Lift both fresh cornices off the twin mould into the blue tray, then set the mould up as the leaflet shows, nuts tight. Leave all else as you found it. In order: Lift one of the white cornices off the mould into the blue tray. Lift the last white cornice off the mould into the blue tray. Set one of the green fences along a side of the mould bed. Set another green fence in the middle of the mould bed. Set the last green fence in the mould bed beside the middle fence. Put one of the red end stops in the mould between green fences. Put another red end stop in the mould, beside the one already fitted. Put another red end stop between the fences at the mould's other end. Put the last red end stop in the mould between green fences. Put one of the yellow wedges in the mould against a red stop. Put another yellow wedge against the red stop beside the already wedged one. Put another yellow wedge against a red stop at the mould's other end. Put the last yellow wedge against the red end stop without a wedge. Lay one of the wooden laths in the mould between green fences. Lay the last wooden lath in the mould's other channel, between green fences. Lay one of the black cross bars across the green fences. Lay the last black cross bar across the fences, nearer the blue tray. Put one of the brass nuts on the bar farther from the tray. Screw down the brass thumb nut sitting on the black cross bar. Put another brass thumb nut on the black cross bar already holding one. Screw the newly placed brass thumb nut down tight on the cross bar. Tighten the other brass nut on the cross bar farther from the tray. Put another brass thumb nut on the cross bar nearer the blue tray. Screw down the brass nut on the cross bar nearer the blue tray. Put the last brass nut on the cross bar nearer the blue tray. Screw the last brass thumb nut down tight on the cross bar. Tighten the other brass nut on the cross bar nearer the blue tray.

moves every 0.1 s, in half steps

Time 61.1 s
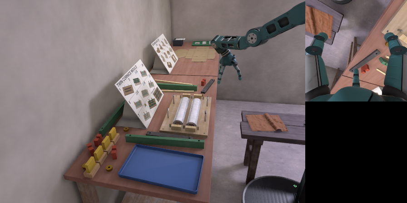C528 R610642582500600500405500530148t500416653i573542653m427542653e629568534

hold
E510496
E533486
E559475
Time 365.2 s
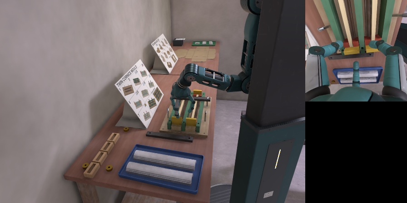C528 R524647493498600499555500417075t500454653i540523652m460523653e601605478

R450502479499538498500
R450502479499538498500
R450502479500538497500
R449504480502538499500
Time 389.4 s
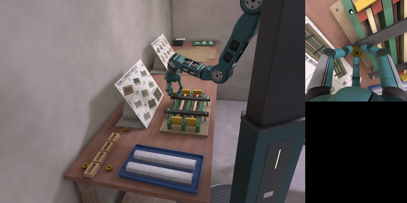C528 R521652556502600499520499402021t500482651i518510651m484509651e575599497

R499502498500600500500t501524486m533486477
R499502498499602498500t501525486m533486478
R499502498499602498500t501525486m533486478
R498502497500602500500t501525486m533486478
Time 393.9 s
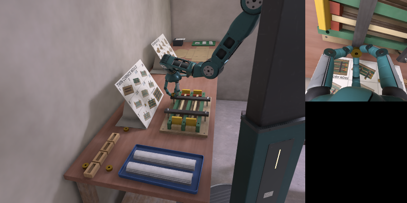C528 R521652556499600500437500422021t500482652i517510652m483510652e565594502

R496498498499604498500
R497498500500604500500
R497498500500582500500
R497496500499544498500
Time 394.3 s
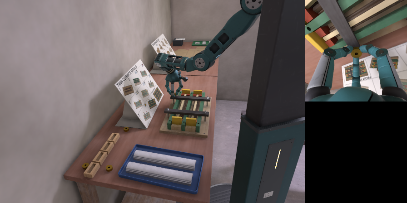C528 R521652556500600501405500470021t500482652i517510652m483510652e556586510

hold
hold
R497498500498498501500t500523488i473485482m528483481
R496498501500494503500t500508496i490494495m510494495
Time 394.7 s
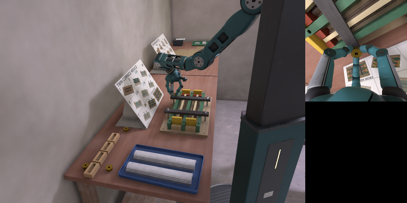C528 R521652556500600500403500476021t500482652i517510652m483510652e555585511

R497498500500488500500t500499500i501500500m500500501
R497498500500478500500t500499500m499501500
R497500500500448500500t500499500i501501500m499501500
R498500501501416502500t500499499i501501499m498501499
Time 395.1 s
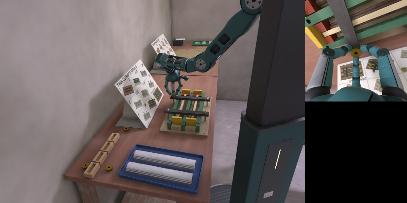C528 R521652556500600500409500458027t500479653i519511652m481511652e557587509

R498500501501398502500t500496499i504502500m496503500
R500500500500394500500t500495499i505503500
R502502499500394500500
R502502499500394500500i502501500
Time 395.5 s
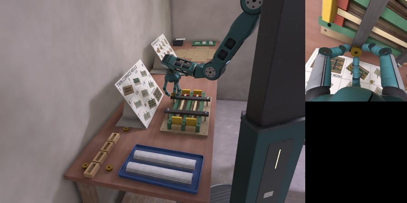C528 R521652556500600499471499404037t500473652i523513652m477513652e567595501

R503500500500394500500
R503500500500394500500
R503500500501396502500
R502500499501402502500
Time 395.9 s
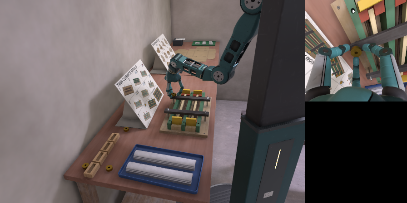C528 R521652555500600499543499410038t500473652i524514652m477513653e577600497

R501500502503436500500
hold
R500500500500496500500
hold
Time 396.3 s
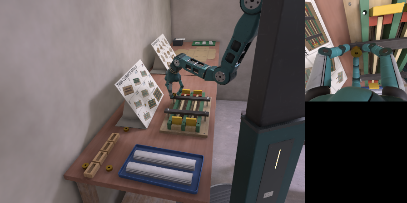C528 R521652556500600500560500420038t500473652i524514652m477513653e579600496

hold
Rt500502500i498499500m503499500
R502500499500502500500t500507500i494496500m507496500
R500500500500504500500i495497501m504497500
R500500500500508500500t500507497i490494496m510494495
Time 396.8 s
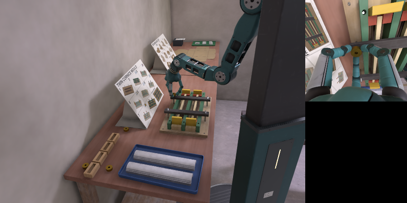C528 R521652556500600500559500419028t500478652i520511652m481511653e579600496

R500500500500516500500t500517492i478487487m522487487
R500500500500530500500t500526485i468481475m533481475
R500500500500558500500t500527484i467481474m533481474
R502498499500584500500t500526485i467481475m533481475
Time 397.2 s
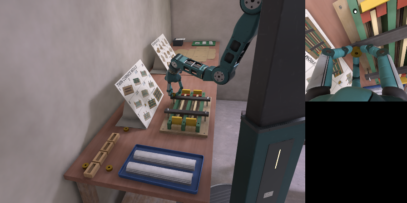C528 R521652556500600500532500405022t500481650i517510651m484509651e577600496

R502498499500598500500t500520489i473484482m527484482
R500498497500602500500t500519491i475486484m525486484
R500498497499602498500t500521489i472484481m528484481
R499498498499602498500t500524486i469482477m531482477
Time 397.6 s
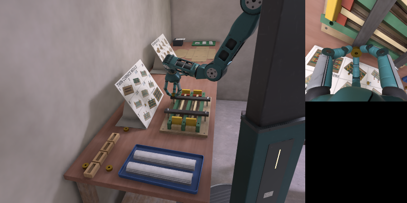C528 R521652556500600500461500408022t500480651i517510651m484509651e569596500

R499498498500602500500t500526485i468481475m533481475
R499498498500602500500
R499498498500602500500m532481475
R499498498499596498500
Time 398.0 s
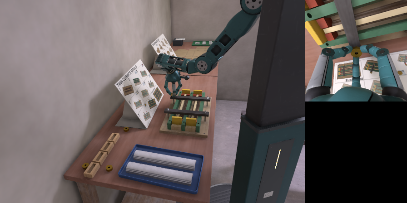C528 R521652556500600500414500449022t500481651i517510651m484509651e559589507

R499498498500562500500t500523487i471483479m529483479
R499496498498524501500t500525485i468481475m532481475
Rt500520489i473484482m527484482
Ri474484482m526485482
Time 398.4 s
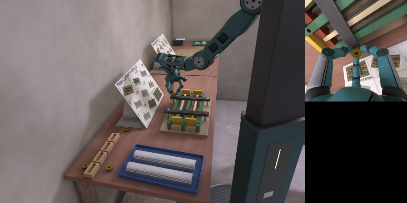C528 R521652556500600500403500475022t500481651i517510651m484509651e556585511

R499498498t500517492i478487487m522487487
R499498498500498500500t500506497i492495496m508495496
R499498498500494500500t500499500i501500500m499500500
R499498498500488500500t500499500
R499500498500478500500t500499500i501501500m499501500
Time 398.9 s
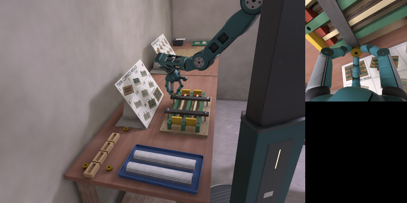C528 R521652556500600500405500469027t500478651i519511651m482511652e556586511

R499500498500446500500t500499499i501501499m499501499
R500500500500416500500t500498499i502501499m498501499
R502500499500400500500i502501500
R502500499500396500500
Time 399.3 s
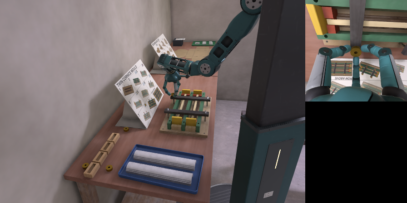C528 R521652555500600499438500421031t500476650i520512651m480512651e562592504

R502500499500394500500i501501501m498501501
R501500502501394502500t500500501i502501501m498501501
R503500500501396502500t500499501m498501501
R502500499500396500500t500498502i502501501m498501501
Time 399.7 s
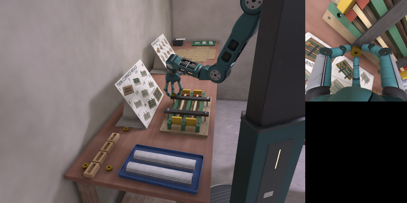C528 R521652555500600499499499400033t500475651i522513652m478512652e573598498

R501500502500396500500t500498501m498501501
R501500502501402502500t500498501i502501501
R501500502501436502500
Rt500499500i501501500m499501500
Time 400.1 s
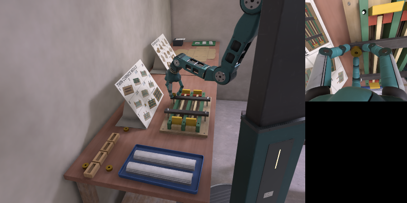C528 R521652556500600500560500420037t500473652i524514653m477513652e579600496

Rt500499500
hold
Rt500503500i497498500m503499500
Rt500509500i492495500m508496500
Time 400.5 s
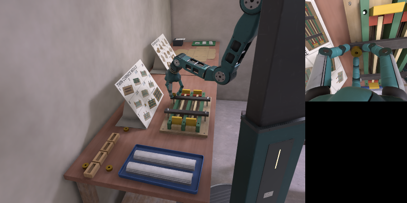C528 R521652556500600500560500420036t500474652i523513653m477513652e579600496

R502500499500502500500t500504499i496498499m503498499
R500500500500504500500t500512495i484491492m516491492
R500500500500508500500t500500501i499500500m503498500
R498500501500516500500t500503500i495497499m504498499
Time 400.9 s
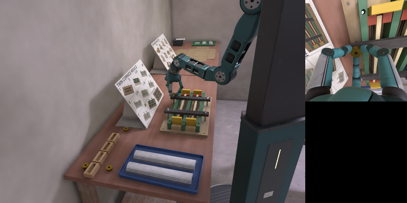C528 R521652556500600500558500418025t500479651i518510651m482510651e579600496

R498498501500530500500t500514494i482490490m517490491
R500500500500558500500t500524487i470483479m529483480
R500500500500584500500t500524486i470482478m530483479
R498500501500598500500t500519490i476486485m523487485
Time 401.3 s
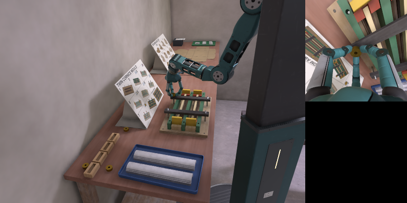C528 R521652555500600500515500401022t500480652i516509651m484510651e576600496

R498500501500602500500t500520489i475486484m524486484
R498498501500602500500t500523486i472484480m528484480
R498498501499602498500t500526484i469482477m530482477
R498498501499602498500t500527483i468481475m532481475
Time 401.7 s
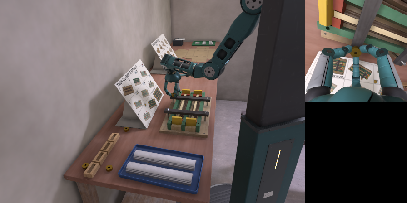C528 R521652555500600500445500416022t500480651i516509651m484509651e566595501

R500498500500602500500
R500498500500602500500t500527484m531482476
R501498502500596500500
R501498502499562498500
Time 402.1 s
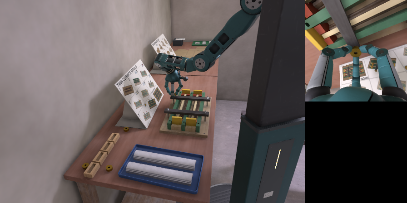C528 R521652556500600500407500464022t500480651i516509651m484509651e557587509

hold
R502498499500504500500
hold
hold
R502498499500498500500t500521488i475485483m525485483
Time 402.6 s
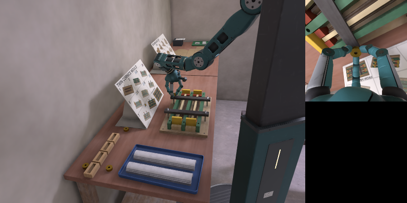C528 R521652556500600500403500474022t500480651i516509651m484509651e555585511

R502498499500494500500t500507497i491494496m509495496
R502498499500488500500t500499500i501500500m499500500
R503498500500478500500t500499500
R500500500498448501500t500499500i501501500m499501500
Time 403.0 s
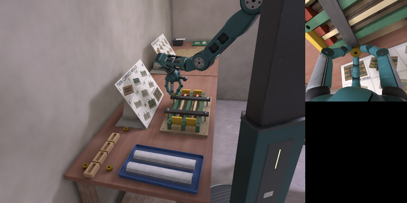C528 R521652556500600500405500469025t500478652i518510652m482510652e556586510

R500500500500416500500t500498500i501501500m499501500
R502500499500398500500t500497500i502501500m498501500
R502500499500396500500i501501499
R502500499500396500500
